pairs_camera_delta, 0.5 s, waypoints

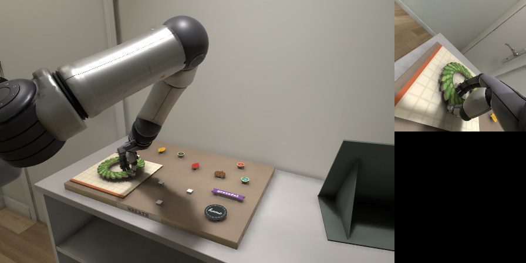R -202 117 879, -1 92 39, -69 -28 66, 24, tips 13 20 104, 19 58 105, 5 56 105, -8 36 47. Base. Camera 495, 0 -92 -38

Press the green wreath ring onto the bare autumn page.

position x=+0 y=+11 z=+5 grip=+7 thumb thumb_x=+0 thumb_y=-5 thumb_z=+0 index index_x=+0 index_y=+4 index_z=+0 middle middle_x=+0 middle_y=+5 middle_z=+0 ring ring_x=+0 ring_y=+0 ring_z=+0 | base forward=+0 left=+0 turn_left=+0.0
